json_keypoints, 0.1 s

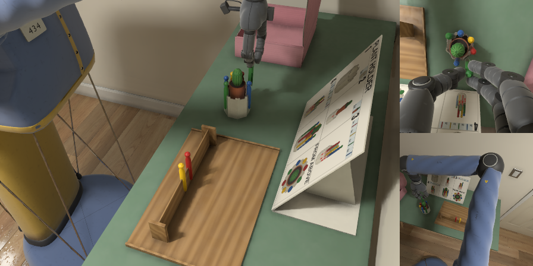R 657 148 183, -1 0 -100, 7 100 0, 1, tips 0 -13 177, 15 12 178, -15 11 179. Camera 790 -773 806, -22 68 -70, 97 26 -5
{"arm": {"points": [658.5, 147.3, 303.2, 656.5, 137.0, 183.2, 658.0, 158.3, 183.3], "thumb": [0.0, -12.5, 176.8], "index": [15.2, 12.1, 178.1], "middle": [-15.2, 10.7, 178.5]}}

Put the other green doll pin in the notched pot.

{"arm": {"points": [657.8, 146.9, 302.2, 655.7, 137.4, 182.2, 657.2, 157.3, 182.2], "thumb": [0.0, -10.9, 176.3], "index": [15.2, 11.7, 178.3], "middle": [-15.2, 9.7, 178.7]}}
